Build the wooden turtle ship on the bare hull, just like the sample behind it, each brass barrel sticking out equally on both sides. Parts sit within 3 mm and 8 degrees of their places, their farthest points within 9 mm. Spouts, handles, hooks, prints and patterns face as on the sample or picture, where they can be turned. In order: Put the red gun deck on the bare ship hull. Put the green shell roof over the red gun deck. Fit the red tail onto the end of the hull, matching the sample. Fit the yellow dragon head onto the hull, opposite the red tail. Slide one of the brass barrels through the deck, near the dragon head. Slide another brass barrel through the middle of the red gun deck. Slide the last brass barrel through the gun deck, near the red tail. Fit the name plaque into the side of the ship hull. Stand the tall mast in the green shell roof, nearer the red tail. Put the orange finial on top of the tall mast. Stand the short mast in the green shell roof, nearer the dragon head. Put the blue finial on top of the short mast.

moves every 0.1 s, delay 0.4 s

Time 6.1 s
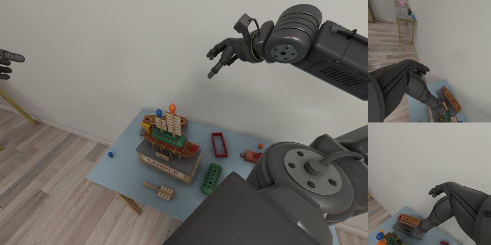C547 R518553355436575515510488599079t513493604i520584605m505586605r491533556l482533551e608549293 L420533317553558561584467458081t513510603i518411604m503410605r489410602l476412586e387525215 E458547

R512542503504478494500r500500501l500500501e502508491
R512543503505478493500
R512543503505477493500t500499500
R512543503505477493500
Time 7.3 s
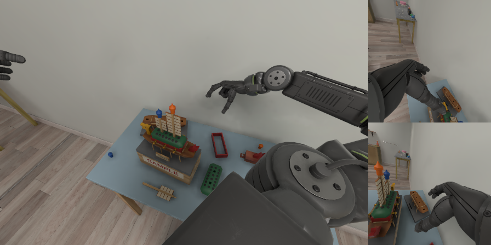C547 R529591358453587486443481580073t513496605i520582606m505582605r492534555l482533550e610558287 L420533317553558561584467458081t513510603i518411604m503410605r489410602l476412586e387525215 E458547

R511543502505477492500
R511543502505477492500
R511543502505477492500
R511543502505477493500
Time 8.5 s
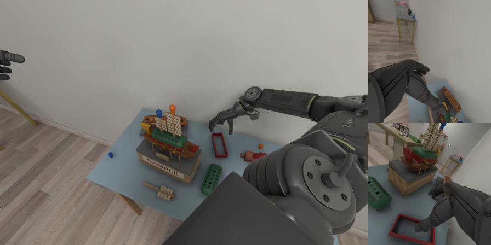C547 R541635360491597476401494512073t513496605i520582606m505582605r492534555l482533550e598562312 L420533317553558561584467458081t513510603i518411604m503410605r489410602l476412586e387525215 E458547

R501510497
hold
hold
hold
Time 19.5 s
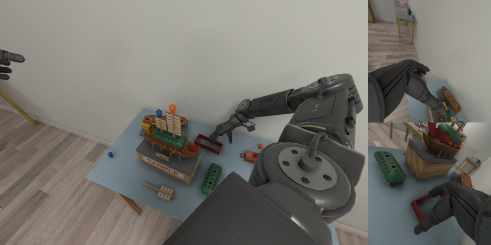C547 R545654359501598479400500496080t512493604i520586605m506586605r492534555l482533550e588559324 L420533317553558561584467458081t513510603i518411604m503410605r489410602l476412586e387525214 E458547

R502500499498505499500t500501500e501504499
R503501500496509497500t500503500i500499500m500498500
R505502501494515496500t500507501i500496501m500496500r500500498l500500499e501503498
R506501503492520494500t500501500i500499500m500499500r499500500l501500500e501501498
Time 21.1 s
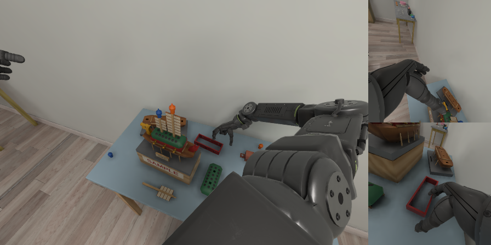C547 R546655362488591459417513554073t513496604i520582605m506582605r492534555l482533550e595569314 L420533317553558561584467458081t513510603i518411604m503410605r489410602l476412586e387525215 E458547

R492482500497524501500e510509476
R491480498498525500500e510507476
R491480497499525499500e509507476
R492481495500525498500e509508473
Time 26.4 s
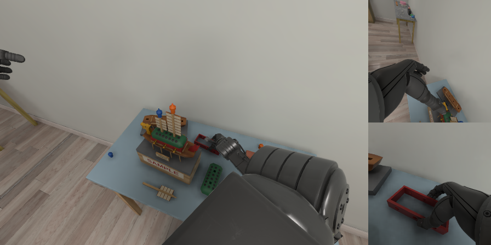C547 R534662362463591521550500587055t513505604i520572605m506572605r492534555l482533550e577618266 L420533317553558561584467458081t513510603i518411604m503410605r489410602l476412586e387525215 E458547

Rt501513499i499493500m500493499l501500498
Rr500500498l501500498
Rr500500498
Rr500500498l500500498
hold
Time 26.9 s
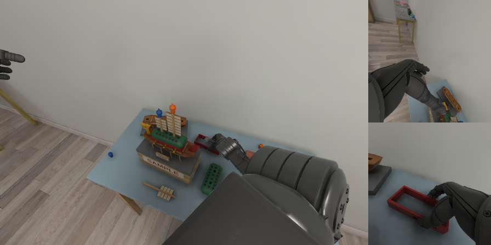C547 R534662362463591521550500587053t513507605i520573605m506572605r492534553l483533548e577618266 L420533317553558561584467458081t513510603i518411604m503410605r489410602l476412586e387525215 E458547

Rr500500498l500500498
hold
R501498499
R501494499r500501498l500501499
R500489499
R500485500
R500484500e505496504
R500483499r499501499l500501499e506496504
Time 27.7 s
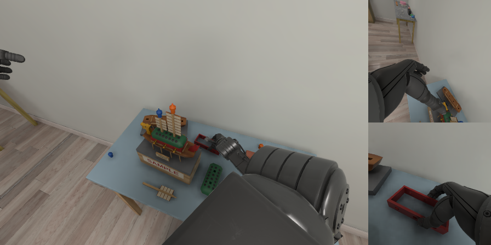C547 R534662362463591521550500587053t513507604i520572605m506572605r492534549l482533545e577618266 L420533317553558561584467458081t513510603i518411604m503410605r489410602l476412586e387525215 E458547

R500486499e505497503
Re503499502
hold
hold
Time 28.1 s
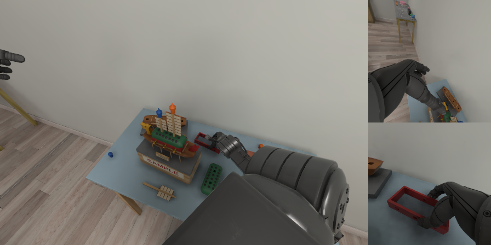C547 R534658362463591521550500587053t513507604i520572605m506572605r492535548l482534544e578618267 L420533317553558561584467458081t513510603i518411604m503410605r489410602l476412586e387525215 E458547

hold
R496496502501499501500
R489492505502498502500
R479486510503496503500
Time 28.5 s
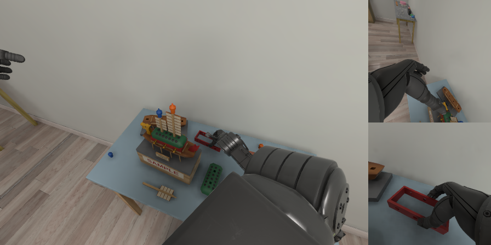C547 R534654362463591521550500587053t513507604i520572605m506572605r491536547l482535543e579617267 L420533317553558561584467458081t513510603i518411604m503410605r489410602l476412586e387525215 E458547

R470481515503493504500
R461476520504491504500e491503532
R455473524504489505500e489502540
R451472527504488504500e485501545
R449473528503487504500e482501548
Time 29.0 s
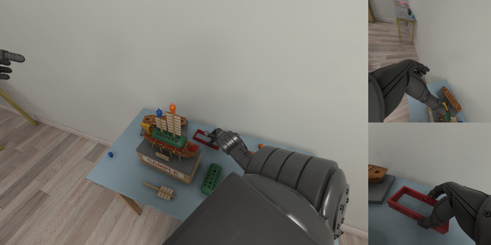C547 R531652364461590522548499588053t513507604i520572605m506572605r491536547l482535543e578617269 L420533317553558561584467458081t513510603i518411604m503410605r489410602l476412586e387525215 E458547

R448475530502487502500e478499551
R447476530501487501500
R447479532501487500500
R446482532500487498500
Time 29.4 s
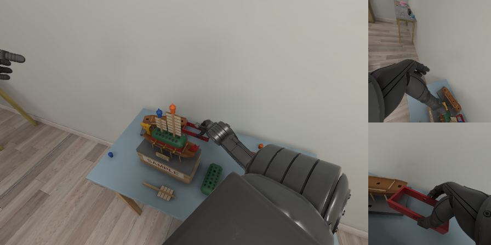C547 R517645371455587521538498592053t513507604i520572605m506572605r491536547l482535543e575619281 L420533317553558561584467458081t513510603i518411604m503410605r489410602l476412586e387525215 E458547

R445486532499487496500
R446491532498488494500
R453499527497490494500
R463507521497492495500
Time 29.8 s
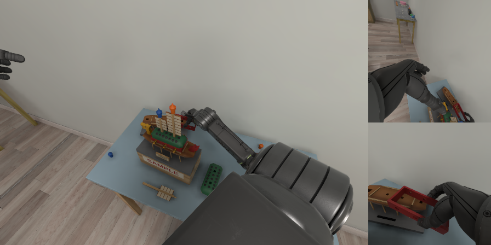C547 R499637381451586515524497597053t513507604i520572605m506572605r491536547l482535543e567618298 L420533317553558561584467458081t513510603i518411604m503410605r489410602l476412586e387525215 E458547

R477514512
R489519505
R496521500
R499519499
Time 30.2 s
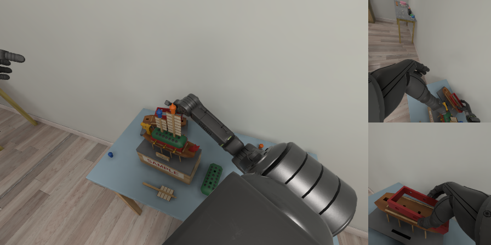C547 R482634391454589506511498599053t513507604i520572605m506572605r491536547l482535543e553615313 L420533317553558561584467458081t513510603i518411604m503410605r489410602l476412586e387525214 E458547

R500513499
hold
hold
hold
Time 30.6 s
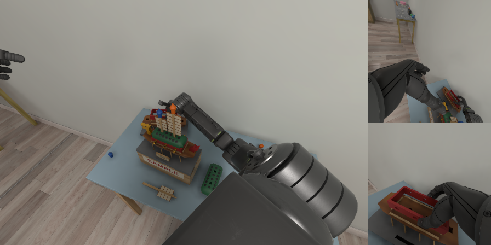C547 R476640394457590503506500600053t513507604i520572605m506572605r491536547l482535543e547614316 L420533317553558561584467458081t513510603i518411604m503410605r489410602l476412586e387525214 E458547

hold
R501500498
R501501498
R501502498
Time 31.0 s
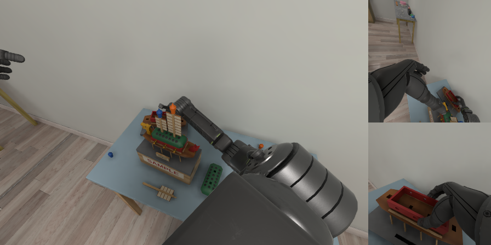C547 R476643394457590503506500600053t513507604i520572605m506572605r491536547l482535543e546615315 L420533317553558561584467458081t513510603i518411604m503410605r489410602l476412586e387525214 E458547

R500503498
hold
R500502498
hold
R501500499
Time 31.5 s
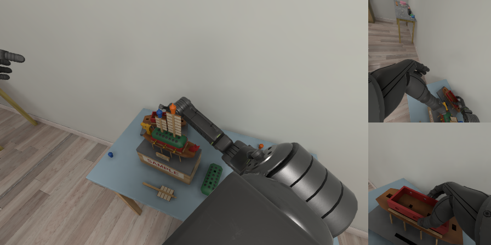C547 R476644394457590503507500600053t513507604i520572605m506572605r491536547l482535543e546615315 L420533317553558561584467458081t513510603i518411604m503410605r489410602l476412586e387525214 E458547

hold
R501500500
hold
R500500500
R499500499
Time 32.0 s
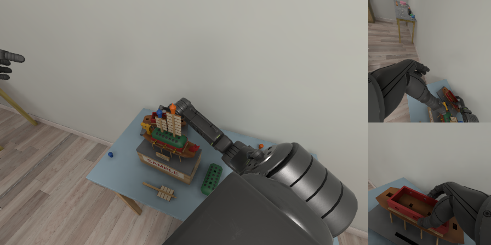C547 R476645394456590503507500600053t513507604i520572605m506572605r491536547l482535543e546615314 L420533317553558561584467458081t513510603i518411604m503410605r489410602l476412586e387525214 E458547

hold
R500501498
R501502499
hold
hold
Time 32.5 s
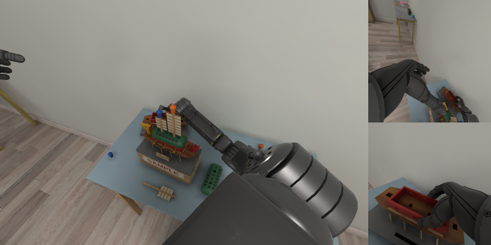C547 R476645394457590503507500600053t513506604i520572605m506572605r491536547l482535543e546615314 L420533317553558561584467458081t513510603i518411604m503410605r489410602l476412586e387525214 E458547

hold
Rt500507500i500497500m499497500
Rt500499500i500499500m500499500
Ri500501500m500501500
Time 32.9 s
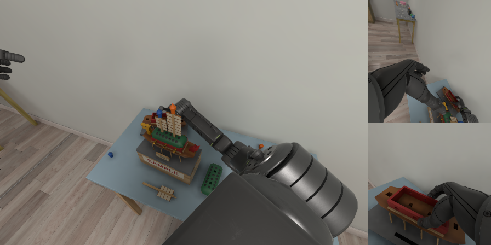C547 R476646394456590503507500600053t513506604i520572605m506572605r491536547l482535543e546615314 L420533317553558561584467458081t513510603i518411604m503410605r489410602l476412586e387525215 E458547

Rt500499500i500502500m500502500
Rt500498500i500503500m500503500
Rt500497500i500503500m500503500
Rt500492500i500508500m500508500r500500502l500500502
Rt500492500i500508500m500509500r500499503l500499503
Rr500498504l500499505
Rr500499504
Rr500500503
Rr500501503l500500501
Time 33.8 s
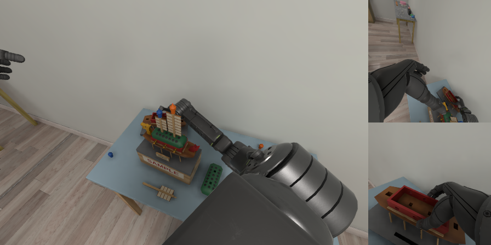C547 R476646394457590503507500600064t513501604i520578606m506577606r491535547l482535543e546615314 L420533317553558561584467458081t513510603i518411604m503410605r489410602l476412586e387525214 E458547

Rr500500502l500500501
Rr500500502
Rl501500501
hold
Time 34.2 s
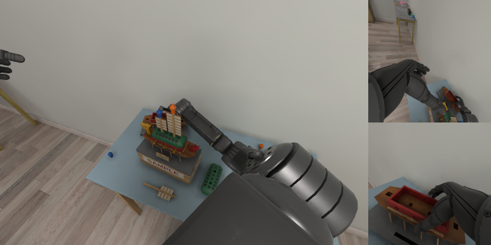C547 R476646394456590503507500600076t513495604i520583605m506584605r491534552l482534548e546615314 L420533317553558561584467458081t513510603i518411604m503410605r489410602l476412586e387525214 E458547

R501495498
R503489498l500499501
R506480498e508494505
R509471498
R516464495500497501500
R524461488501491502500
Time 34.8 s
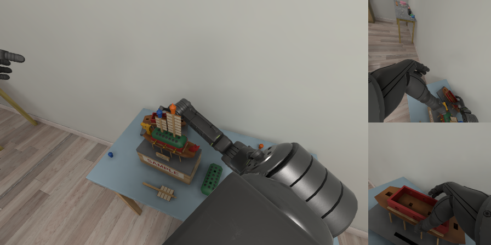C547 R477646394457590503507500600076t513495604i520583605m506584605r491534555l482534549e546615314 L420533317553558561584467458081t513510603i518411604m503410605r489410602l476412586e387525214 E458547

R534464479501485502500
R541471470502480500500
R545479462502478498500
R546486457502476497500
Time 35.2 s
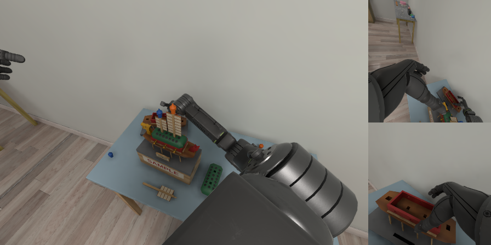C547 R479638394456590503506500600076t513495604i520583605m506584605r491534555l482533550e550613315 L420533317554558561584467458081t513510603i518411604m503410605r489410602l476412586e387525214 E458547

R545492454502476496500
R544496451502476496500
R542499450502476496500
R540501448501476497500
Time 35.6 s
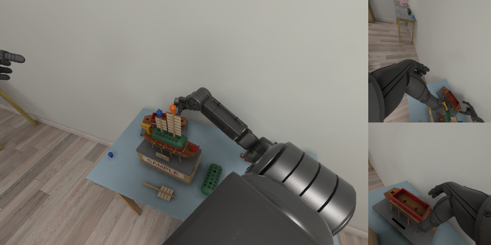C547 R491628386456590497488498599076t513495604i520583605m506584605r491534555l482533550e567608313 L420533317554558561584467458081t513510603i518411604m503410605r489410602l476412586e387525214 E458547

R539503447501476497500
R537506446501476497500
R534508444502476498500
R531510443502476498500
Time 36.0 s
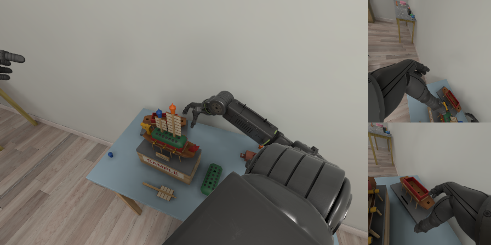C547 R506627370462592488462496592076t513495604i520583605m506584605r491534555l482533550e586600303 L420533317554558561584467458081t513510603i518411604m503410605r489410602l476412586e387525214 E458547

R528512442502476498500
R525515441503477497500e507500450
R520520440504478496500e500505448
R514526441506479494500e493511446
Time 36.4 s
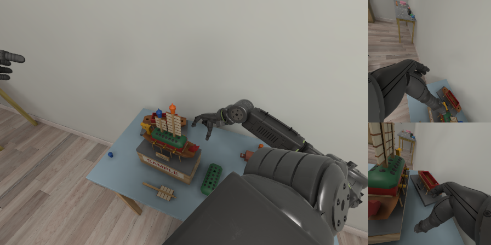C547 R518628353469593481438496579076t513495604i520583605m506584605r491534555l482533550e596596288 L420533317554558561584467458081t513510603i518411604m503410605r489410602l476412586e387525215 E458547

R508532446506482492500e489512452
R503536456506486492500e489510462
R500535469505491493500
R499529482
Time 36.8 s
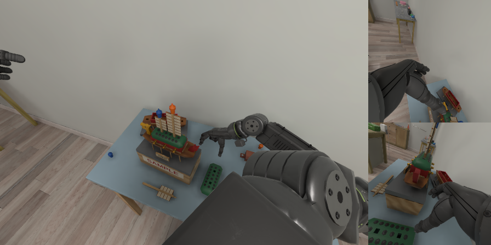C547 R527633334477595477420495560076t513495604i520583605m506584605r491534555l482533550e600595272 L420533317554558561584467458081t513510603i518411604m503410605r489410602l476412586e387525215 E458547

R500520491
R500511496
hold
hold
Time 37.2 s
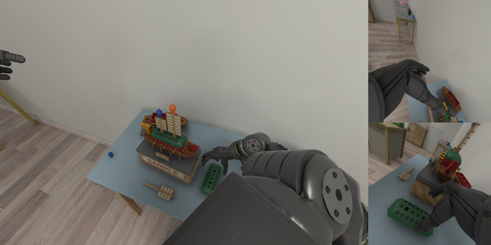C547 R529644319489598481411499545076t513495604i520583605m506584605r491534555l482533550e597599258 L420533317553558561584467458081t513510603i518411604m503410605r489410602l476412586e387525215 E458547

hold
R501504499
R501509499
R501515498
